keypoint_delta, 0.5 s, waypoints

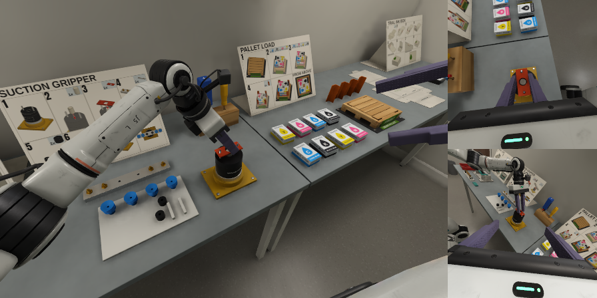R 296 188 300, -79 51 34, 29 -18 94, 128. L 17 375 411, 44 87 25, 49 0 -87, 33. Base. Camera 521, 0 69 72, 100 0 0

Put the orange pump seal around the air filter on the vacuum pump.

L500512500485500527515500472 B500500500
